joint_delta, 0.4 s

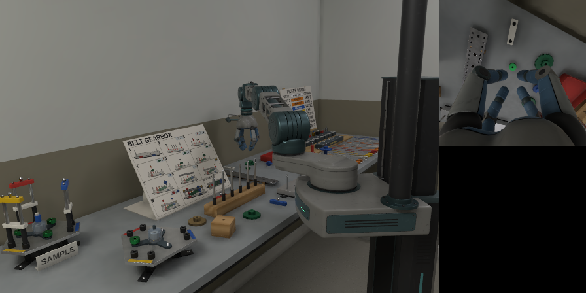R joints 46 34 64 33 0 83 74, 275 -649 121, 0 0 -100, -89 -46 0, 33, tips 0 -26 158, 26 0 158, 0 26 158, -26 0 158. Torso joints 588. Base. Camera 401 1010 492, 1 -98 -22, -100 0 -4

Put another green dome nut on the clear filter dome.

R495507504505496488503507t500497500i504500500m500504500r497500500
